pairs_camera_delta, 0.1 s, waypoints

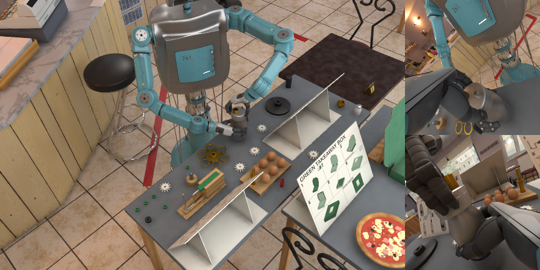R 186 -49 1938, 77 -22 60, 60 55 -58, 69, tips 17 5 125, 21 89 125, 4 90 126. L 176 -110 1869, 7 68 73, 94 20 -28, 63, tips 15 -8 124, 21 -86 125, 4 -86 125. Base. Camera 1486, -7 -68 -73

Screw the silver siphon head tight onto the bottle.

R: position x=+0 y=+0 z=+0 rotation rx=-0.1 ry=-0.7 rz=-0.7 grip=-16 thumb thumb_x=-2 thumb_y=+32 thumb_z=-4 index index_x=-1 index_y=-21 index_z=-1 middle middle_x=+0 middle_y=-11 middle_z=-1 | L: position x=+1 y=+0 z=+0 rotation rx=+0.6 ry=+5.4 rz=+6.0 grip=-15 thumb thumb_x=-5 thumb_y=-34 thumb_z=-7 index index_x=-1 index_y=+24 index_z=-3 middle middle_x=+2 middle_y=+13 middle_z=-2 | base forward=+0 left=+0 turn_left=+0.0
